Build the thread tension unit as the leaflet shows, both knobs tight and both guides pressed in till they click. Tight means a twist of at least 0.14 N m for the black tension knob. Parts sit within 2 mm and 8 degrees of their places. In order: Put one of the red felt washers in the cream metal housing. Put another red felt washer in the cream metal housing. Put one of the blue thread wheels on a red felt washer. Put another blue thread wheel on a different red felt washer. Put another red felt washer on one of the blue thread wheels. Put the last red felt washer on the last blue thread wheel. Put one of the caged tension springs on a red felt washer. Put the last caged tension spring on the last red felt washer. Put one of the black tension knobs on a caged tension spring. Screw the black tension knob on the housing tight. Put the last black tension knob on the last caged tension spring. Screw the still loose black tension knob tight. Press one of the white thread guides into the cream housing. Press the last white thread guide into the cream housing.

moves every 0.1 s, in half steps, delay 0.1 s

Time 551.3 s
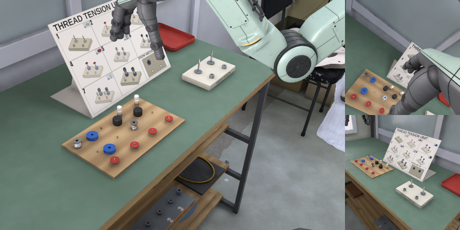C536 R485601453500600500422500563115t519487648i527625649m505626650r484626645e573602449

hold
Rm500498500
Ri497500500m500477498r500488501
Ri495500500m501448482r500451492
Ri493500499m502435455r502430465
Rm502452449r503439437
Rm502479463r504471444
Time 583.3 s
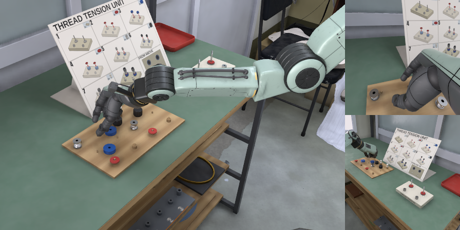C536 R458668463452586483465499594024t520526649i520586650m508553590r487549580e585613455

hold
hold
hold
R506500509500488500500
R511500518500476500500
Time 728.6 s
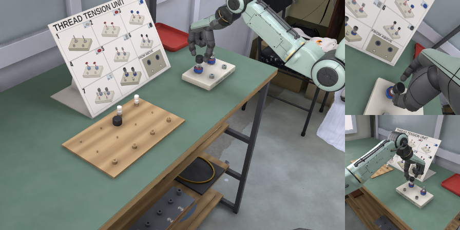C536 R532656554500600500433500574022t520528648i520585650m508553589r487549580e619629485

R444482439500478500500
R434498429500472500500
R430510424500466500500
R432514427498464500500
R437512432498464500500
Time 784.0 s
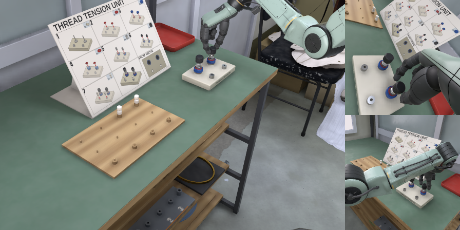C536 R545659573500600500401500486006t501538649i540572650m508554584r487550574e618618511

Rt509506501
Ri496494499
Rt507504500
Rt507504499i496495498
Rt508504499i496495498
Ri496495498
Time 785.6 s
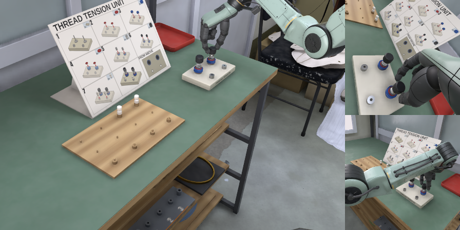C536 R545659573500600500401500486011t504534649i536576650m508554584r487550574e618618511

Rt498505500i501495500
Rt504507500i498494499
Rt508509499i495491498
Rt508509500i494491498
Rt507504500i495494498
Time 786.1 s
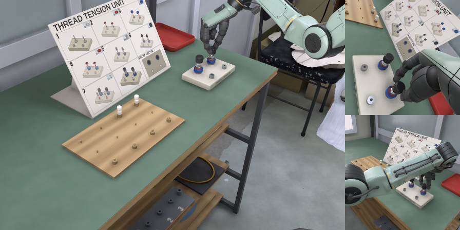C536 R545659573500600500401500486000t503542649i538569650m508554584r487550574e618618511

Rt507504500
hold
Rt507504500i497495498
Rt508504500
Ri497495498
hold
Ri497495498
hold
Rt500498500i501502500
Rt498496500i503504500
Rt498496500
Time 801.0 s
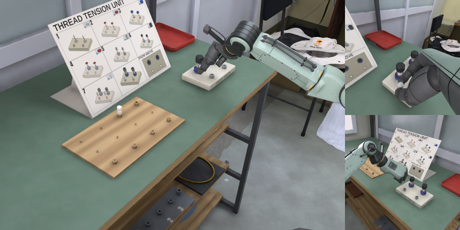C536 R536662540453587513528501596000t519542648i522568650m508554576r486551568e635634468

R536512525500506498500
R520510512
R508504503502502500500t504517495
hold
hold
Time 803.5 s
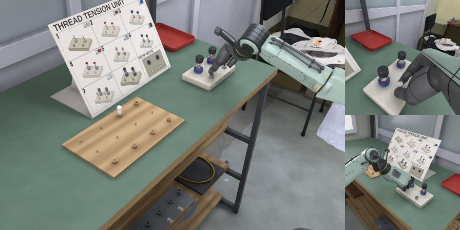C536 R545666546453587516533500594000t521542648i522569650m508554576r486551568e640635467

R500492500
hold
hold
hold
R502502500
R502504498
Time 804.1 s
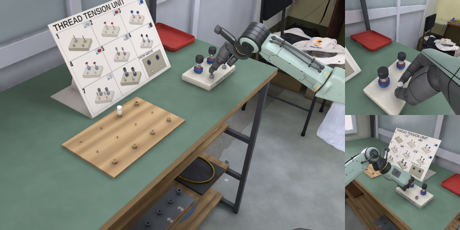C536 R545665546454587516533500594000t520542648i522569650m508554576r486551568e639635467

R502506498
R502508500
R500510500t503516495
R500512500
R500512500
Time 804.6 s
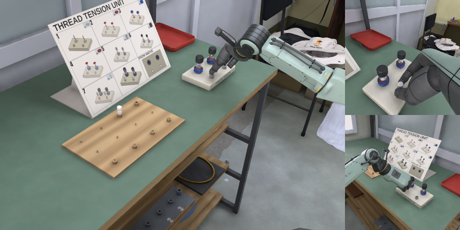C536 R546667546454587516533500594000t520542648i522569650m508554576r486551568e640635467

R500512500
R500512500
R500516500
R500518500
R500516500498500498500
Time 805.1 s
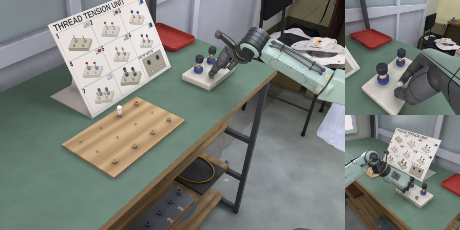C536 R546668546453587517533500594000t522542648i522569650m508554576r486551568e640635466

hold
hold
R498502502500500500500
hold
hold
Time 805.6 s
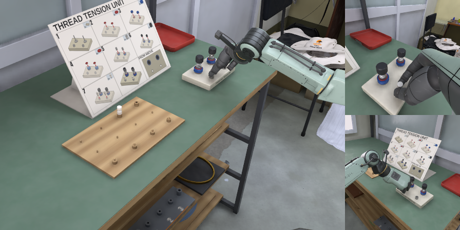C536 R546668546453587517533499595000t522542649i522568650m508554576r486551568e641635466

hold
R500500500
hold
hold
hold
hold
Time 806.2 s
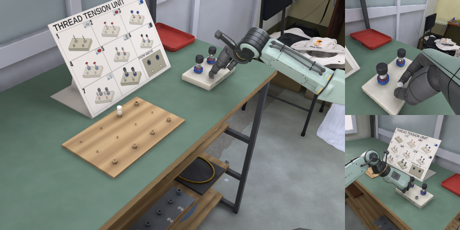C536 R546668546453587517533499595000t521542649i522568650m508554576r486551568e641635466

R500506502t501509497i501492497
R500512502498500500500t500501500i500499500
R500516500t500499500i500501500
R500514500498500498500i500501500
R498510502t499500500
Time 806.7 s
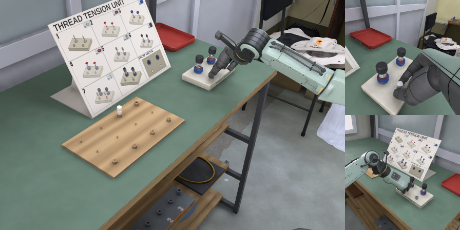C536 R546670546453587516533500595004t522539649i522570650m508554576r486551568e641635466

Rt500500499i500501500
Rt500496500i499505500m500500501r500500501
Rt499493499i499510499m500501504r500498505
Rt498493500m500499508r500499506
Rt498498500i499505500m500499505r500499506
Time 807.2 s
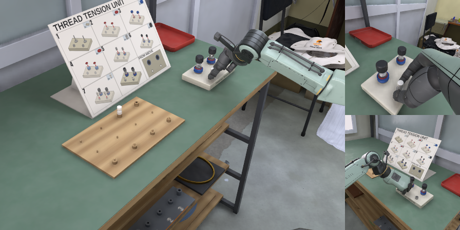C536 R546670546454587516533500595012t521534648i521577650m508554578r487550570e640635466

Rm500499507r500499507
Ri500499500m500499506
Rr500499504
Ri500499500m500500503
hold
Rr500500501
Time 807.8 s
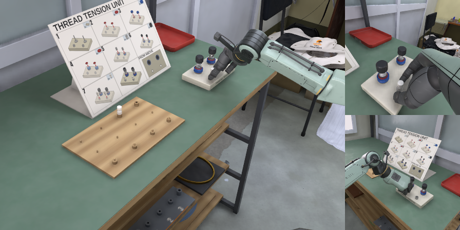C536 R546670546454587516533500595013t519533649i521579650m508552589r487549579e640635466

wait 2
R500488500
R500472500
R490458490500498500500
R470452476500494500500
R448460460500490500500
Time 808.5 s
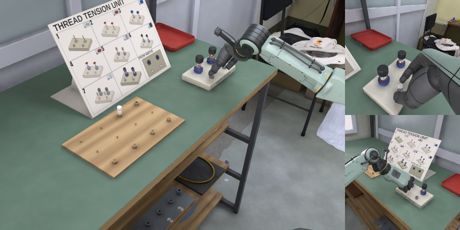C536 R545665545454587516532500595013t519533649i521579650m508552589r487549580e639635467

R430480447500486500500
R422496439500484500500
R420504437498482500500
R420508437498480500500
R420508439500478502500
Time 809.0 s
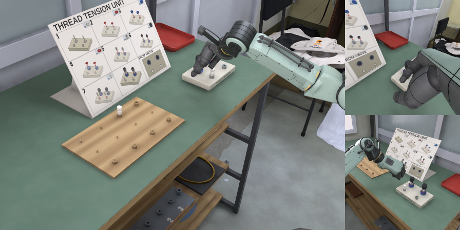C536 R526660530453587510520500598013t519533649i521579650m508552589r487549580e630634468

R422508439500478502500
R422508437498478502500
R420508437498478502500
R422508439500478500500
R422508439500480500500
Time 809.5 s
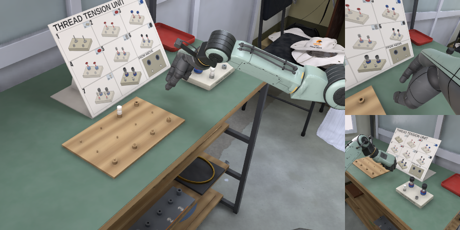C536 R504662512451587500500500600013t519533649i521579650m508552589r487549580e619631467

R420508439500480502500
R424506439500482502500
R429506443498486502500
R437506452498490502500
R452504463500494502500
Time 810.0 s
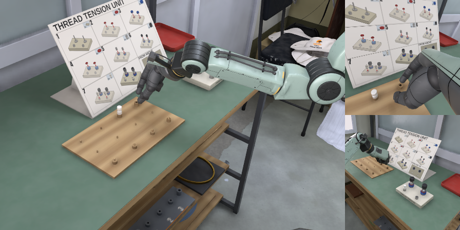C536 R483664495452587492483500599013t519533649i521579650m508552589r487549580e605626465

R470502476500496502500
R487500492
hold
R502500500
hold
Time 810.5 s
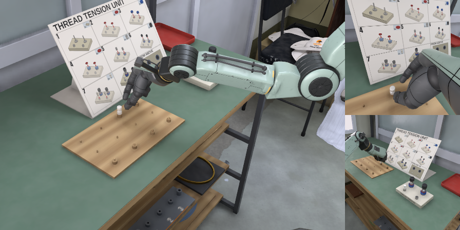C536 R475665489452587490480500598013t519533649i521579650m508552589r487549580e599623464

hold
R484516497
R470530495
R472534495
R484532497
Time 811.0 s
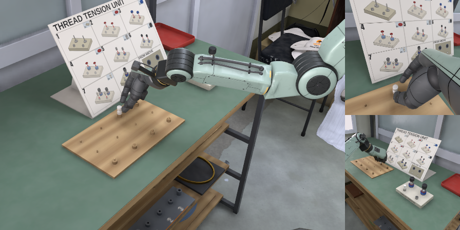C536 R472668488452587490479500598013t519533649i521579650m508552589r487549580e596621463

R494520499
R500504500500500500500
hold
hold
Rt500502500i500499500
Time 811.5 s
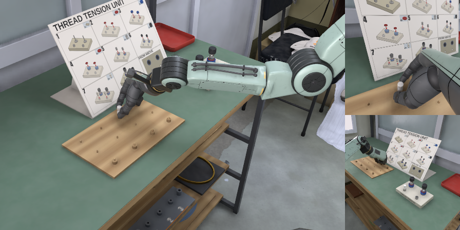C536 R470673488452587490479500598013t519533649i521579650m508552589r487549580e593619463

Rt500505500i500496500
R500498500
Rt500505500i500495500
Rt500504500i501495500
Rt500504500i501495500
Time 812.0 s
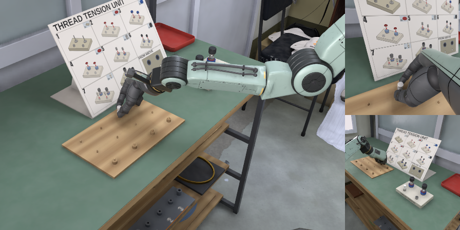C536 R470673488452587490479500598007t520538649i521575650m508553589r487549580e593619463

Rt500504500i501495500
Rt500502500i500497500
Rt500505498i500495498r500500499
Rt501511496i502489496m500500496r500500496
Rt502516494i503485494
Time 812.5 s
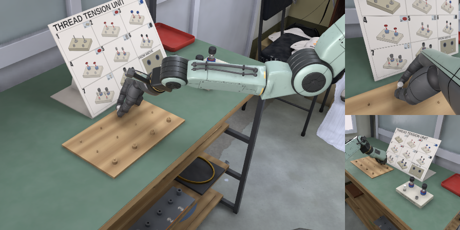C536 R470673488452587490479500598001t520541649i521571650m508553589r487549580e593619463

Rt502515495r500500496
Rt502515495i502485495m500500496r500500497
Rm500500496r500500497
Rt502515495r500500497
Rt502516495i502485494m500500496r500501497
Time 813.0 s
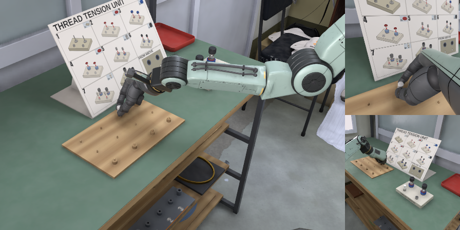C536 R470673488452587490479500598000t519543648i522570650m508553583r487549574e593619463

Ri502484494r500501497
Rm500500496r500501497
R500498500m500500497r500501497
R500486500
R504470503t503516495m500501498r500501498
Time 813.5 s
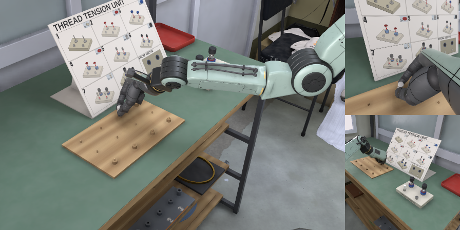C536 R470673488452587490479500598000t519543648i522569650m508553578r487550569e593619463

R514454513500504500500
R528444523500506500500
R548444539500508500500
R565454554500512500500
R574462562500516500500
